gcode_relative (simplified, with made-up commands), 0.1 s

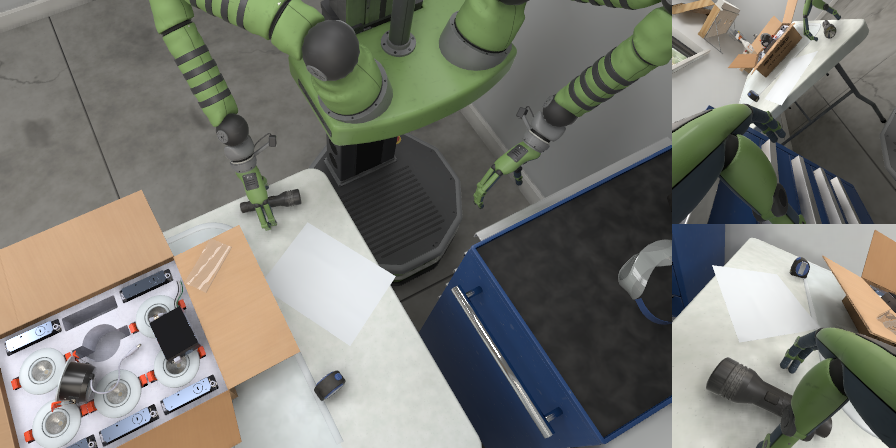R 108 -457 781, -1 15 -99, 96 -28 -5, 95, tips 15 -15 145, 23 95 144, 6 96 144. L 387 82 853, 25 -12 -96, -5 99 -13, 118, tips 15 27 141, 23 -110 144, 6 -110 144. Camera 768 -586 2061, -37 19 -91, 46 89 0

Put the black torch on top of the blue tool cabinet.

T1 G91 G1 X0.5 Y0.5 Z-0.8 A0.0 B0.0 C0.0 S86.5
T1 M100 (thumb) 0.0 5.0 -3.0
T1 M100 (index) 0.0 -2.0 0.0
T1 M100 (middle) 0.0 -2.0 0.0
